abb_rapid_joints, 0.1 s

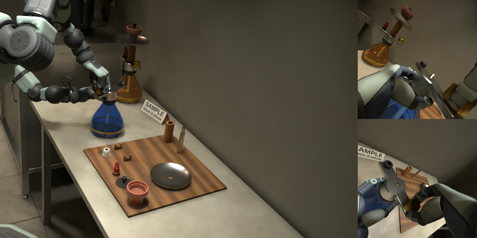R joints 140 -12 20 125 43 -19 92, 406 -229 206, 1 -1 -100, 14 -99 1, 22, tips 14 20 104, 19 57 105, 5 54 105, -8 36 47. L joints 62 -3 53 69 -48 21 -16, 470 -234 156, -1 -100 1, -100 1 -1, 50, tips 13 -7 105, 18 -70 105, 4 -70 105, -9 -68 102. Torso joints 726. Base. Camera -751 -937 834, 84 28 -46, 39 -91 15
T_ROB_R: MoveAbsJ [140.5,-11.7,20.0,124.6,43.3,-19.3,92.2], vmax, fine, tool0;
T_ROB_R: g_MoveTo 22.3;
T_ROB_R: Set_thumb [13.9,20.4,104.2];
T_ROB_R: Set_index [19.4,56.5,104.9];
T_ROB_R: Set_middle [5.3,54.2,104.8];
T_ROB_R: Set_ring [-8.4,35.6,47.2];
T_ROB_L: MoveAbsJ [62.0,-3.2,53.0,68.7,-48.5,21.5,-16.4], vmax, fine, tool0;
T_ROB_L: g_MoveTo 50.2;
T_ROB_L: Set_thumb [13.1,-7.4,104.6];
T_ROB_L: Set_index [18.4,-70.1,105.4];
T_ROB_L: Set_middle [3.8,-70.3,105.4];
T_ROB_L: Set_ring [-9.4,-68.0,102.3];
Set_torso [726.3];
Set_base [0.0,0.0,0.0];

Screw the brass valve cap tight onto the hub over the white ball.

T_ROB_R: MoveAbsJ [135.5,-9.5,19.4,113.3,46.9,-38.3,105.9], vmax, fine, tool0;
T_ROB_R: g_MoveTo 7.5;
T_ROB_R: Set_thumb [15.6,42.4,97.2];
T_ROB_R: Set_index [17.8,43.3,101.2];
T_ROB_R: Set_middle [4.8,45.1,101.0];
T_ROB_R: Set_ring [-8.4,35.7,47.2];
T_ROB_L: MoveAbsJ [61.8,-3.2,52.8,68.6,-47.8,21.4,-16.1], vmax, fine, tool0;
T_ROB_L: g_MoveTo 35.2;
T_ROB_L: Set_thumb [13.6,-43.2,95.6];
T_ROB_L: Set_index [17.3,-49.1,102.3];
T_ROB_L: Set_middle [3.3,-57.3,102.4];
T_ROB_L: Set_ring [-9.3,-62.9,101.8];
Set_base [0.1,0.2,0.0];
